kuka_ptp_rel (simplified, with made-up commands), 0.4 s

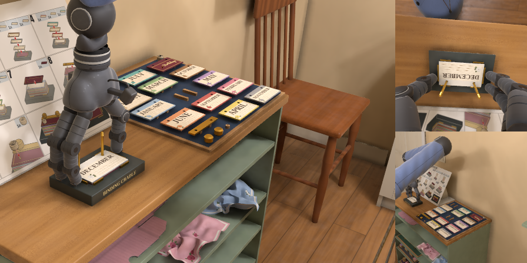R joints 111 5 -113 99 -65 17 105, 695 148 843, 0 1 -100, 20 98 1, 108, tips 0 -65 176, 15 64 178, -15 67 178. Torso joints 561. Camera 264 880 1346, 27 -84 -46, -94 -34 7

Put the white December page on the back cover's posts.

PTP_REL {A1 0.37, A2 0.15, A3 0.28, A4 0.11, A5 -0.25, A6 0.35, A7 -0.02}
GRIP(105.1)
SET_middle({middle_x 0.0, middle_y -5.9, middle_z 0.0})
